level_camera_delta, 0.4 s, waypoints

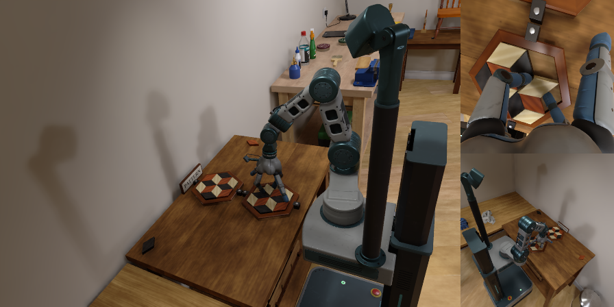R 19 928 1119, -13 99 -8, 84 15 53, 39, tips 0 -28 158, 118 0 143, 0 30 158, -118 0 143. Base. Camera 968, -9 54 84, 99 16 0

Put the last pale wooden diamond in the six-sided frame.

R502502502497500505485t500503499i500500500m500493498r500500500 B500500500
